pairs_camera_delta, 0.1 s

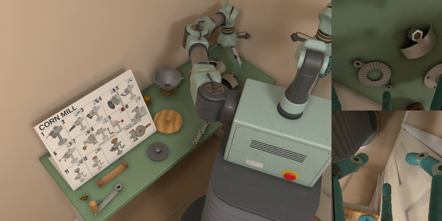R 517 -145 1243, 0 61 79, 86 -40 32, 68, tips 0 -42 146, 37 21 146, -36 21 147. L 294 -250 1667, 9 72 68, 53 54 -65, 142, tips 0 94 140, 81 -47 140, -81 -47 139. Base. Camera 1227, 0 -62 -79

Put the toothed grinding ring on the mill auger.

R: position x=+0 y=+0 z=+0 grip=-1 thumb thumb_x=+0 thumb_y=+0 thumb_z=+0 index index_x=+0 index_y=+0 index_z=+0 middle middle_x=+0 middle_y=+0 middle_z=-1 | L: position x=-5 y=+1 z=+0 rotation rx=-0.5 ry=-0.3 rz=-0.8 thumb thumb_x=+0 thumb_y=-1 thumb_z=+0 index index_x=+0 index_y=+0 index_z=+0 middle middle_x=+0 middle_y=-1 middle_z=+0 | base forward=+0 left=+0 turn_left=+0.0
